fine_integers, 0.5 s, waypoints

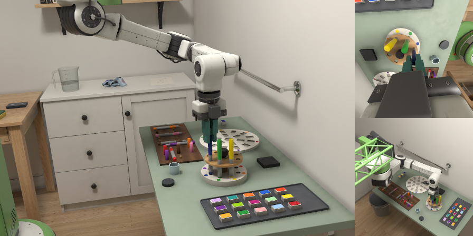R 682 -189 906, 0 -1 -100, -98 -17 0, 13. Base. Camera 402 -1222 1334, 16 93 -32, 98 -19 -5
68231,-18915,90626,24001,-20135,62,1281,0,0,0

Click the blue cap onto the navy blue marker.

68174,-18902,90132,24000,-20135,61,2281,-4,2,0
